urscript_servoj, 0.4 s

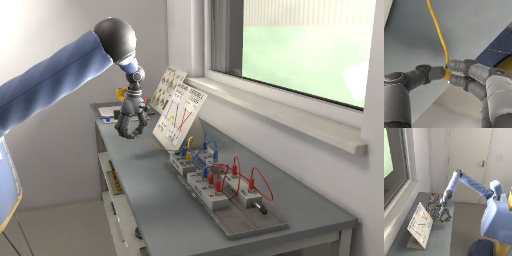R joints 121 3 -100 100 -71 34 -29, 600 230 93, -11 7 -99, -76 -64 3, 4, tips 0 -16 159, 15 9 160, -15 14 161. Torso joints 376. Base. Camera 573 -1284 538, 18 95 -27, 98 -19 -1
servoj([2.1147, 0.0492, -1.7385, 1.7421, -1.2310, 0.6010, -0.5072])
rq_move(248)
set_thumb([0.000, -0.016, 0.159])
set_index([0.015, 0.009, 0.160])
set_middle([-0.015, 0.014, 0.161])
set_torso([0.376])
set_base([0.000, 0.000, 0.0000])

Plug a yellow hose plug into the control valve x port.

servoj([2.2765, 0.0910, -1.8398, 1.9168, -1.3011, 0.4039, -0.6479])
rq_move(255)
set_thumb([0.000, -0.001, 0.151])
set_index([0.015, -0.001, 0.154])
set_middle([-0.015, -0.001, 0.154])
set_base([0.000, 0.000, 0.0003])
